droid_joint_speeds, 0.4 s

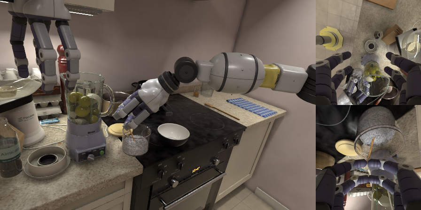R joints 101 21 -100 77 100 -44 -87, 937 43 118, 41 55 -73, -80 60 0, 1, tips 29 -16 209, 29 11 210, -29 11 209, -29 -11 209. L joints 126 14 -127 45 -48 98 42, 877 301 327, 0 0 -100, 94 34 0, 122, tips 29 74 235, 29 -74 235, -29 -74 235, -29 74 234. Torso joints 590. Camera 278 328 491, 76 -53 -37, -53 -84 13

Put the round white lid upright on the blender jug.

[0.02, 0.19, -0.01, 0.28, -0.15, 0.31, 0.16, 1.00, 0.000, -0.002, 0.005, 0.000, 0.002, 0.002, 0.000, 0.005, 0.007, 0.000, -0.003, 0.002, -0.17, 0.19, 0.10, 0.41, -0.21, -0.31, 0.19, 0.41, 0.000, 0.001, -0.001, 0.000, -0.010, 0.000, 0.000, -0.010, 0.000, 0.000, 0.010, 0.000, -0.001]
